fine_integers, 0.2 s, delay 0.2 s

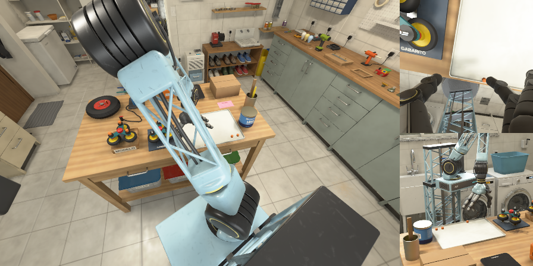R 545 -143 1004, 1 -2 -100, -17 -99 2, 100, tips 0 -67 176, 30 125 157, 0 56 178, -30 124 157. Camera 4 160 1712, 54 -37 -76, -56 -83 0
54458,-14262,100356,31105,-2679,111,10030,0,-6734,17585,3034,12488,15667,0,5626,17820,-3034,12445,15718

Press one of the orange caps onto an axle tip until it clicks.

49052,-19859,96526,30844,-4667,72,6972,0,-5332,17598,3034,12496,15659,0,3803,16449,-3034,12374,15770
